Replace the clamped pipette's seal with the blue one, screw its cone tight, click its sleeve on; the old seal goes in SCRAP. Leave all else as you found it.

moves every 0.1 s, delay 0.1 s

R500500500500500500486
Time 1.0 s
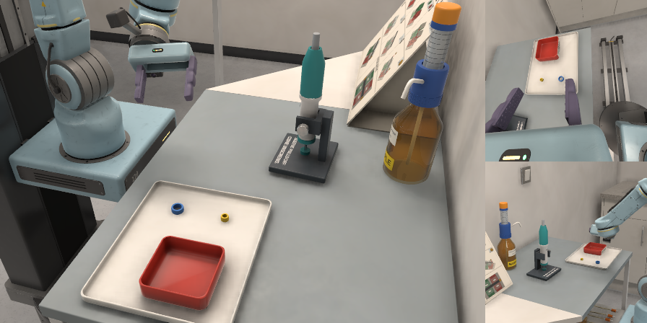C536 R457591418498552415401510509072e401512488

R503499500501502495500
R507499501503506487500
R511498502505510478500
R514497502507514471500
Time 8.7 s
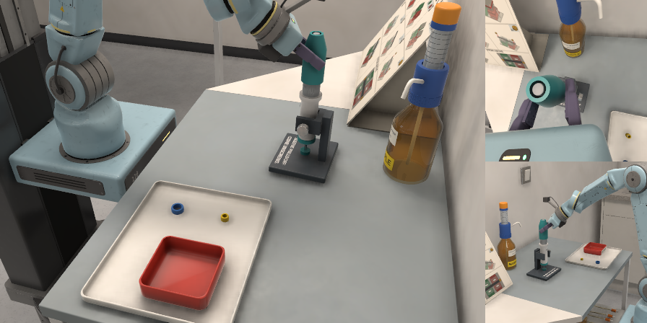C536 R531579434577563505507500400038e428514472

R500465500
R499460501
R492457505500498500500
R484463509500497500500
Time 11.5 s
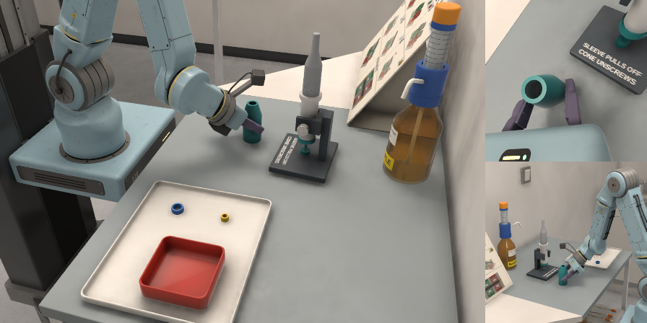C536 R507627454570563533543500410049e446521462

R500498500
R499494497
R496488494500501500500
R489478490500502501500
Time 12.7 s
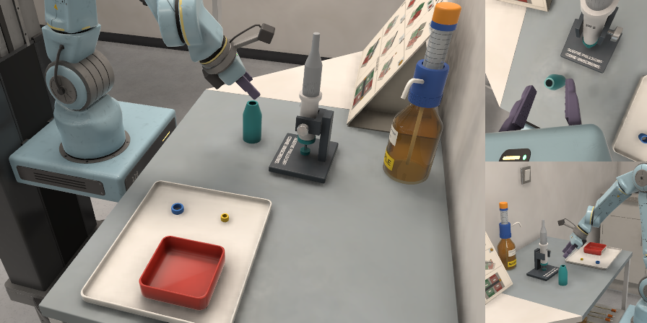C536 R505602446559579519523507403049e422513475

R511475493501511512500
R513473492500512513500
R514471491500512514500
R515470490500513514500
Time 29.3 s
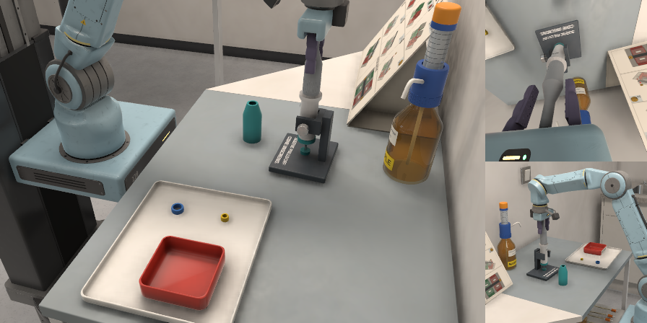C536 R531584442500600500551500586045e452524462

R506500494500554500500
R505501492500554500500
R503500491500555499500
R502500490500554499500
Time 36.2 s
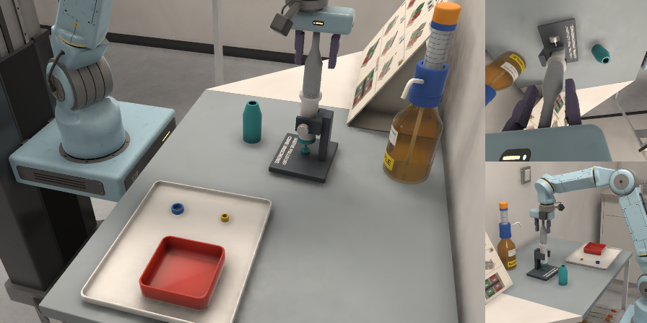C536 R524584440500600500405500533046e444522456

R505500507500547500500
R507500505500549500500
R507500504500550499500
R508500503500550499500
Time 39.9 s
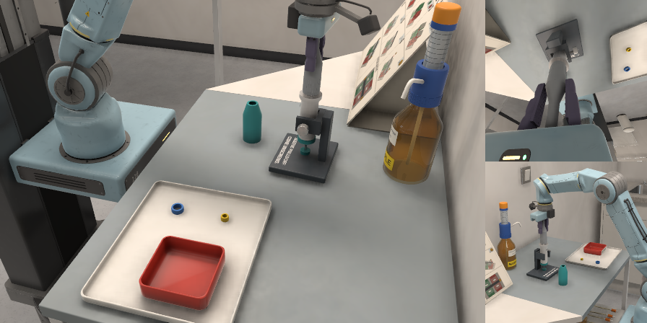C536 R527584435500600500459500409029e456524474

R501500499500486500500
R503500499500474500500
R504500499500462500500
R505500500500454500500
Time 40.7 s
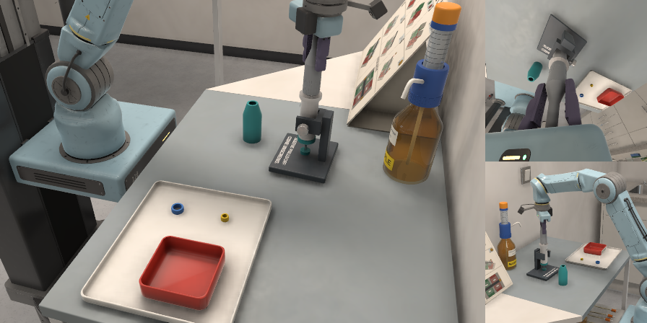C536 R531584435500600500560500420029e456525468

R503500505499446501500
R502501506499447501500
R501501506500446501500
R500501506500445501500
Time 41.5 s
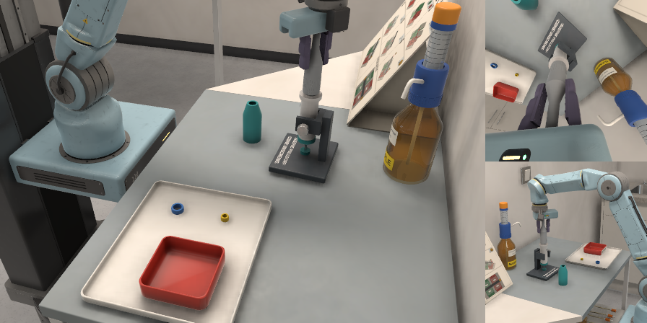C536 R531584440501600500575499566029e452524463

R495501503499448501500
R494501502499449501500
R494501500499449501500
R494501499499447501500
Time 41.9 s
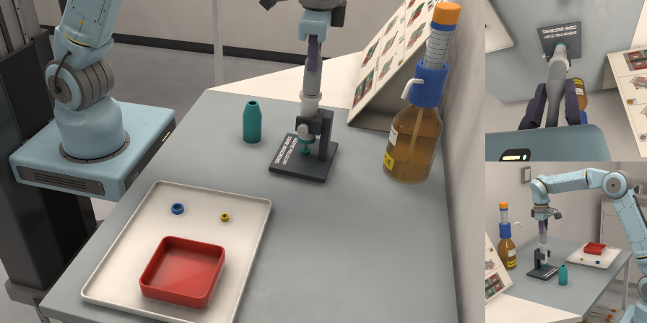C536 R529584442501600501516499599029e450523461

R494501498499448501500
R495501497499449501500
R496502496499451500500
R497502496499454500500
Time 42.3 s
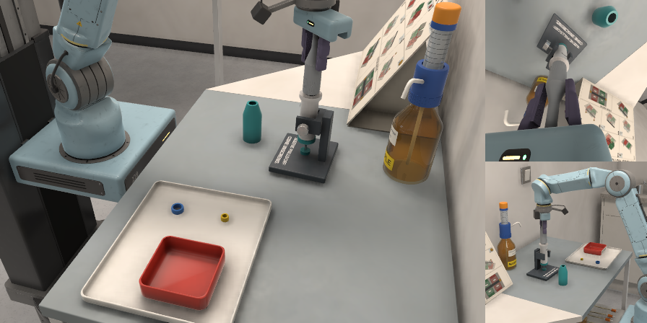C536 R526584441500600501441499581029e447523458

R498502496499458500500
R499502497500468500500
R500501498500481500500
R500500499500491501500
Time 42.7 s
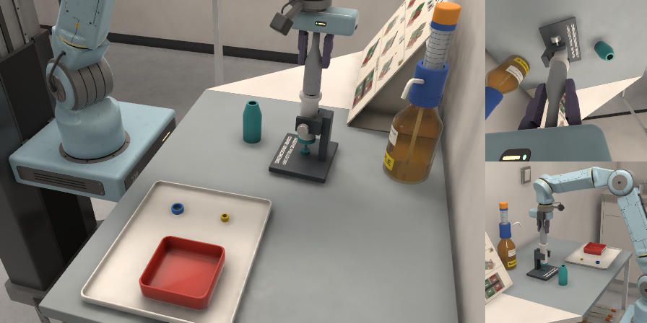C536 R525584439500600500404500529029e445523455

R500497500
R500494500
R500491500
R500490500
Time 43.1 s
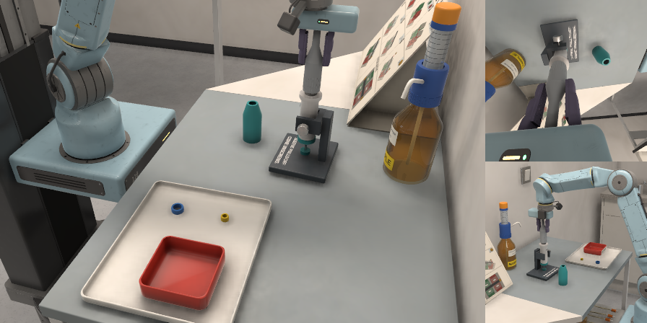C536 R525583439500600500403500524029e445523455

R500489500
R500489500
R500491500
R501494500
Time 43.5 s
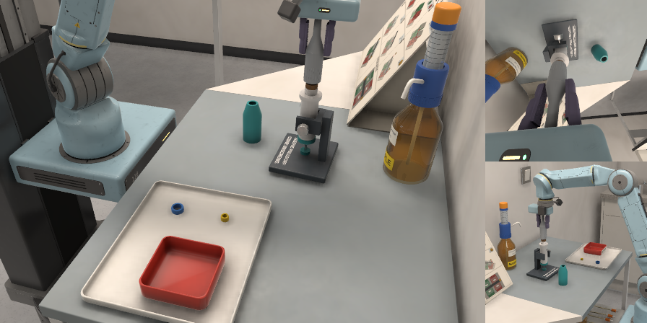C536 R525578439500600500403500525029e445523456

R500497500
hold
hold
hold
R500488499
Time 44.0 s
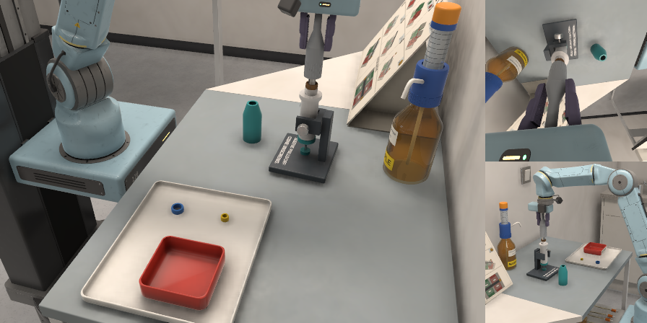C536 R525576439500600500403500525029e445523456

R500479495
R497483478500499500500
R495497461500498500500
R494515456500498500500e500508477
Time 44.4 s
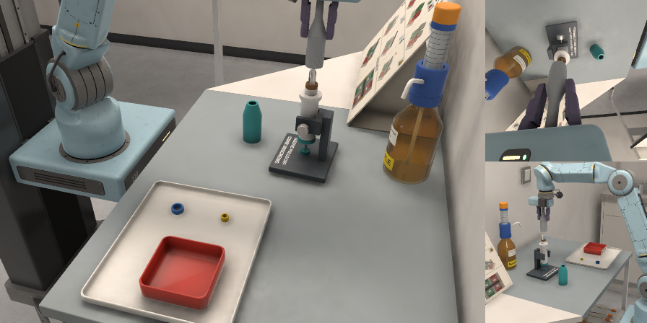C536 R524570432500600500403500524029e446524453

R495530463500498500500e500508478
R496541470500497500500
R497546476500497500500
R498547479500498500500
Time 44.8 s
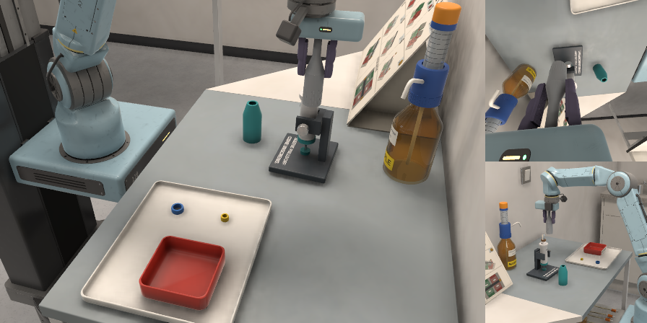C536 R522585417500600500402500520029e446528444

R498548480500498500500
R497549482500498499500
R497546484500498499500
R498542487
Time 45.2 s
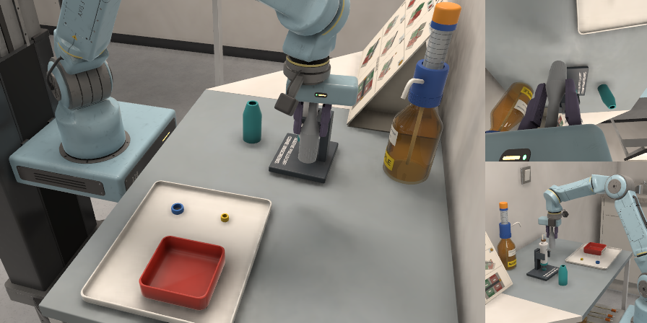C536 R521606408500600500401500517029e449533436

R499538491500499500500
R499527496
R500519499
R500512500
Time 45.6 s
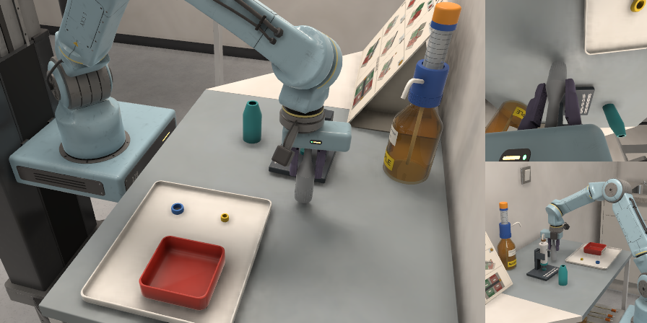C536 R521621405500600500401500516029e451537432

R500508500
R500504500
hold
hold
R500503500500500500511
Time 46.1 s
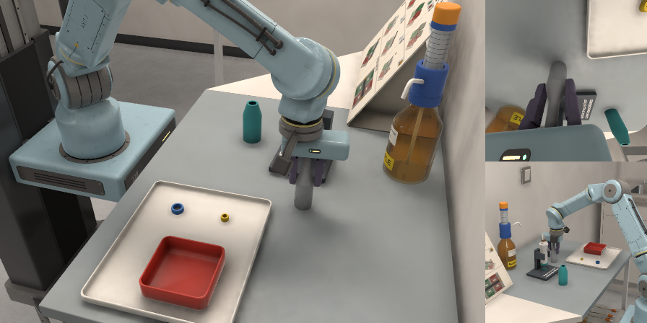C536 R521623405500600500401500516029e452537432

hold
hold
hold
R499498500
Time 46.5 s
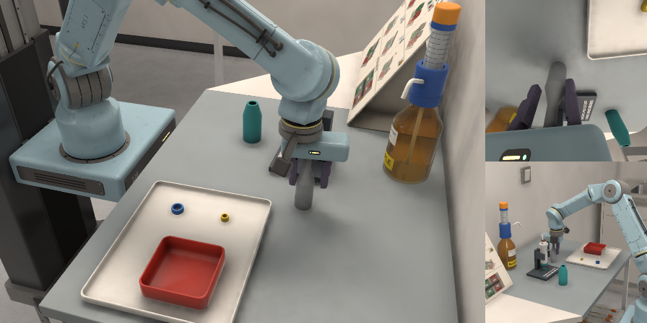C536 R521623405500600500401500516040e452538431

R497492500
R497480501499499500500
R498466502497498500500
R499460505494495499500
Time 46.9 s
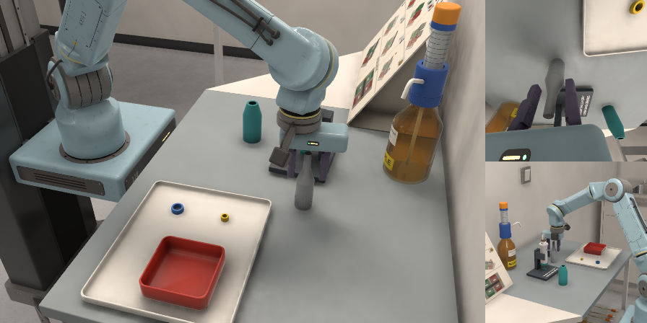C536 R520615405500600498401501514040e449534435

R500462508490491497500
R500468510487488496500
R500472512486488497500
R501475516486488497500
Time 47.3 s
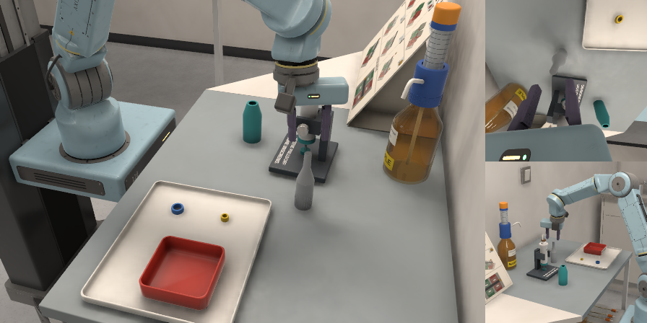C536 R520602409506598483400506500040e444527443

R501478518486488496500
R500479519486488496500
R501480520487488497500
R501481521487488497500
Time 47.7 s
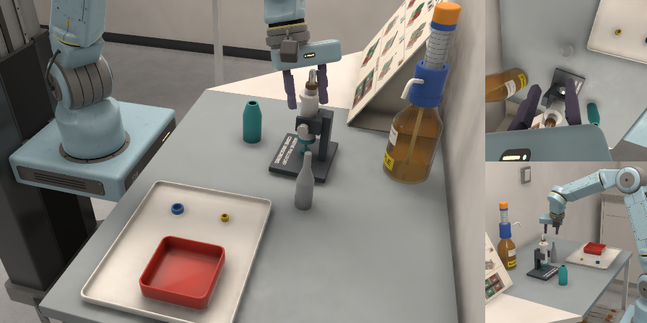C536 R520591418518591463403510477040e436519458

R501482522487488496500
R501482523486488496500
R501483523486488497500
R501485523487488497500
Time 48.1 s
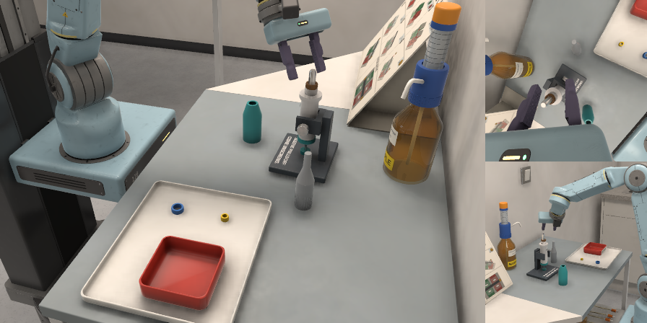C536 R521583428531580449410508458040e429515469

R501487523486488496500
R500493521487489496500
R501501519488489497500
R501506516490491498500
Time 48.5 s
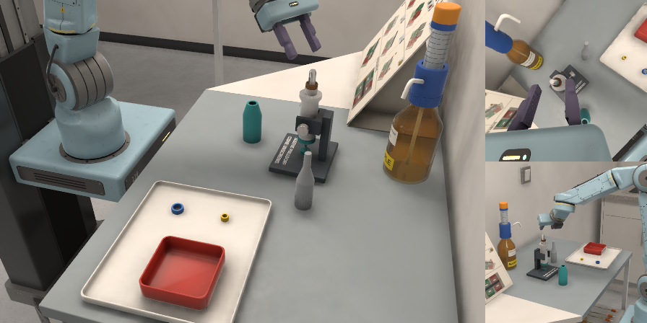C536 R521579437545567441419503441040e423513476

R500507512493494498500
R500506506496496499500
hold
hold
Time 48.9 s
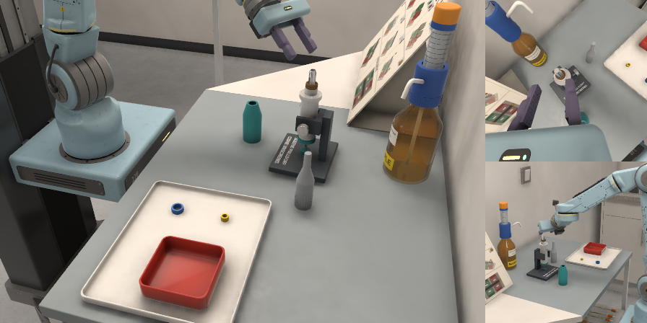C536 R521582441550562439423500436040e422513477

R500500500
hold
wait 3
R504509496
R508519492
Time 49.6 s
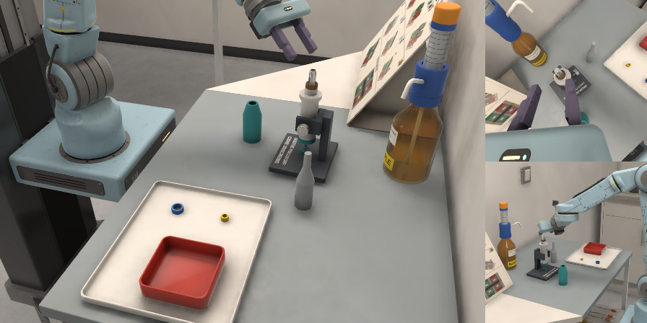C536 R521583440550562439423500436040e424513476

R511523489
R511520489
R510514491
R508508495
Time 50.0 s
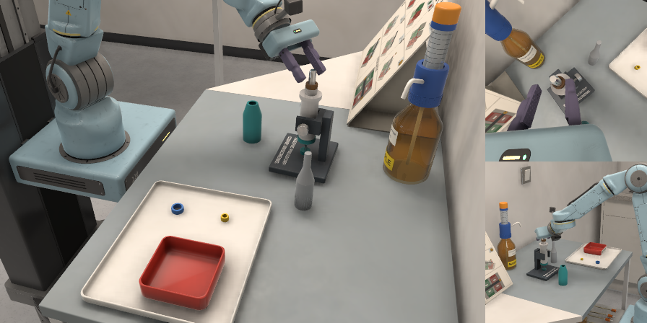C536 R526592435550562439423500436040e432515470

R503503498
hold
R500500500
hold
R500500500500500500460
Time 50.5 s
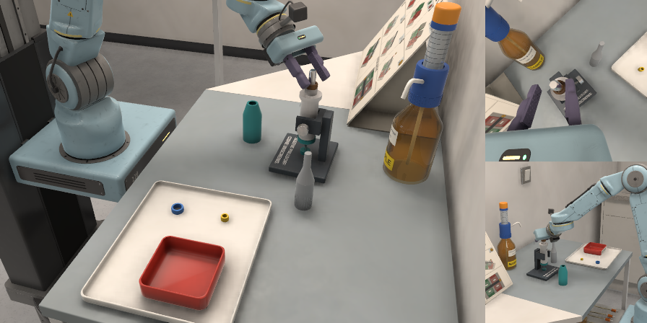C536 R527593435550562439423500436040e433516470

hold
hold
hold
hold
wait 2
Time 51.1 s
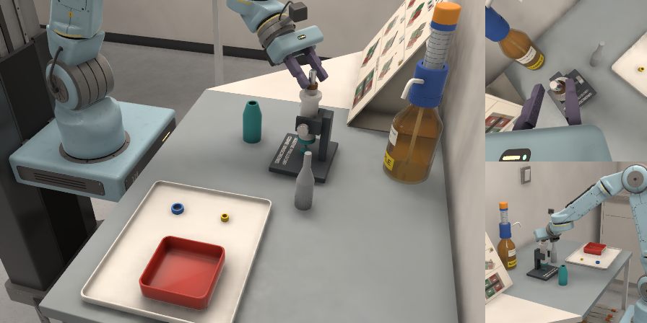C536 R527593435550562439423500436023e433516470

hold
hold
hold
hold
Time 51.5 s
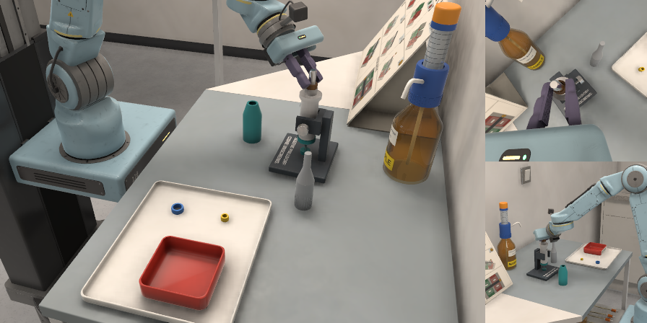C536 R527593435550562439423500436020e433516470

R500498500
R501496500
R501493500
R500491501
R500487500
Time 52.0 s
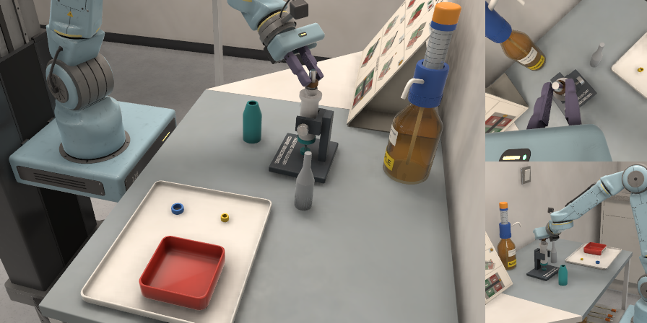C536 R527590435550562439423500436020e432515471

R500485500
R500485500
R500487500
R500490500
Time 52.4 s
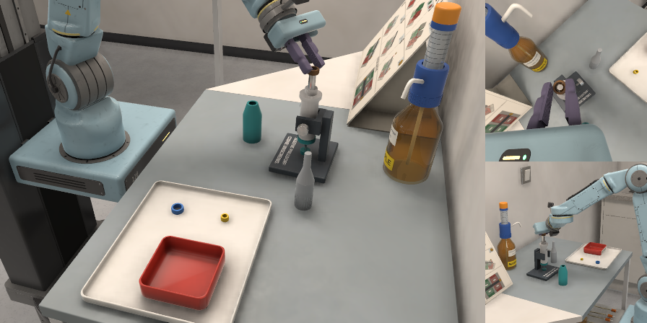C536 R527584435550562439423500436020e429514472

R500492500
hold
hold
hold
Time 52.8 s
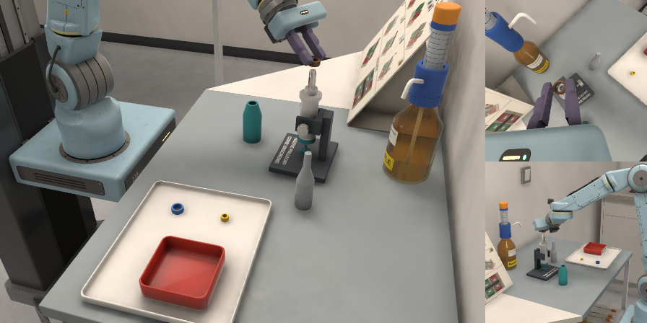C536 R527582435550562439423500436020e428514473

R493499491500503500500
R485498480500506500500
R478500469500509500500
R473503461500512500500
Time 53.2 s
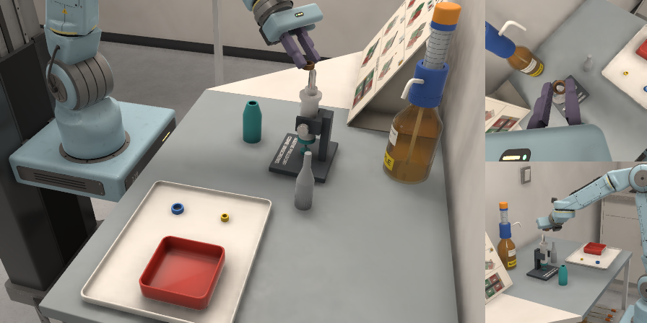C536 R522581427545562436418500443020e426514473

R470510458500514500500
R470516460500514500500
R471521461500513500500e504502484
R472522462500513500500
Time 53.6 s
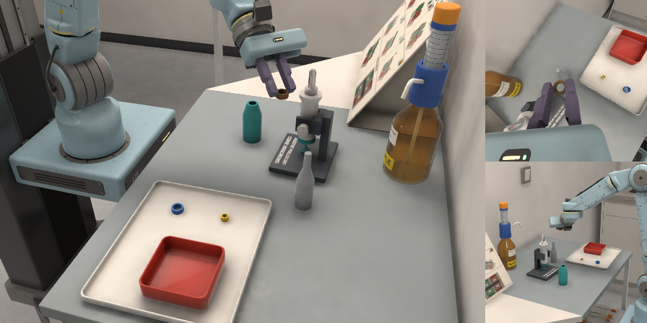C536 R509588409531562428408500461020e426514469

R472524462500513500500
R473525464500513500500
R472525463500513500500
R473525463500513500500
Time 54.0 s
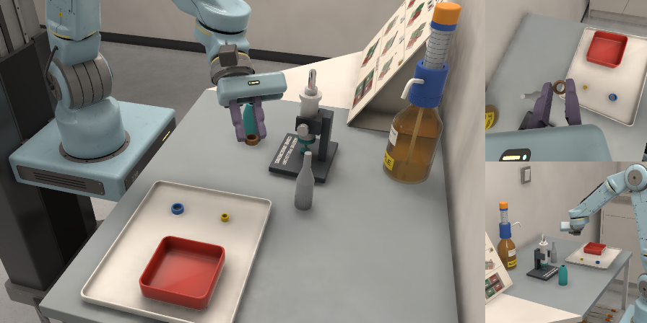C536 R497599392516562423402500480020e431517460

R473525464500513500500
R473525464500513500500
R472524465500513500500
R472525464500513500500
